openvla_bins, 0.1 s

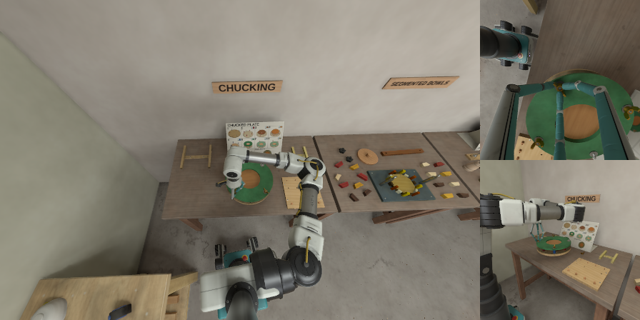R -31 185 937, 0 52 85, 14 -84 52, 15, tips 0 -19 199, 10 6 199, -10 6 199. Base. Head -10 58. Camera 1006, 0 -53 -85

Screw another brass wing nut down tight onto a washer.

128 128 128 128 134 139 36 128 133 126 122 125 124 134 125 124 128 128 128 128 128
